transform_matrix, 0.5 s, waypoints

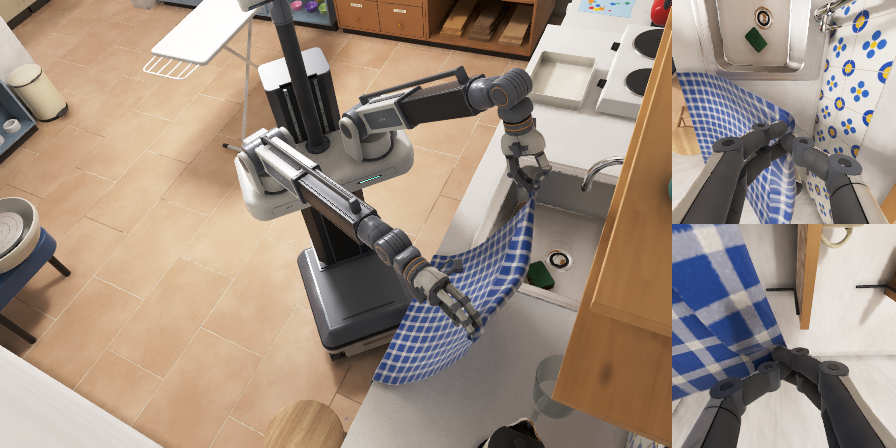R 908 124 1363, 95 32 -3, 2 3 100, 0, tips 0 1 141, 12 -3 144, -12 2 146. L 636 397 1367, 32 13 -94, 67 67 32, 0, tips 0 5 144, 12 -4 146, -12 -3 147. Camera 1329 -107 2336, -62 4 -78, 28 94 -17
right matrix: -0.323 0.023 0.946 0.908 0.946 0.032 0.322 0.124 -0.023 0.999 -0.033 1.363; gripper: 0.000; thumb: 0.000 0.001 0.141; index: 0.012 -0.003 0.144; middle: -0.012 0.002 0.146
left matrix: -0.666 0.673 0.322 0.636 0.735 0.665 0.130 0.397 -0.127 0.323 -0.938 1.367; gripper: 0.000; thumb: 0.000 0.005 0.144; index: 0.012 -0.004 0.146; middle: -0.012 -0.003 0.147

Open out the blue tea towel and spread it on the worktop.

right matrix: -0.309 0.081 0.948 0.879 0.949 0.091 0.302 0.095 -0.062 0.993 -0.105 1.398; thumb: 0.000 0.020 0.128; index: 0.012 -0.020 0.134; middle: -0.012 -0.019 0.133
left matrix: -0.561 0.588 0.583 0.607 0.804 0.554 0.216 0.369 -0.196 0.590 -0.783 1.401; thumb: 0.000 -0.021 0.126; index: 0.012 0.019 0.133; middle: -0.012 0.021 0.133
